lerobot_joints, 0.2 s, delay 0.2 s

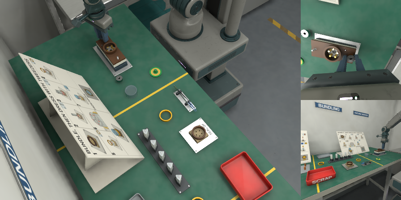R joints -3 5 -12 121 1 54 -28, 432 -56 70, 0 0 -100, 30 -95 0, 24. Torso joints 345. Camera 697 758 980, -25 -44 -86, -83 56 -5
{"j1.pos": -3.0, "j2.pos": 5.4, "j3.pos": -12.2, "j4.pos": 121.1, "j5.pos": 1.2, "j6.pos": 53.7, "j7.pos": -27.6, "grip.pos": 22, "t1.pos": 345.5}

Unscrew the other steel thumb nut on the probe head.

{"j1.pos": 0.6, "j2.pos": 5.6, "j3.pos": -8.2, "j4.pos": 120.8, "j5.pos": 0.6, "j6.pos": 53.6, "j7.pos": -81.2, "grip.pos": 17, "t1.pos": 345.5}
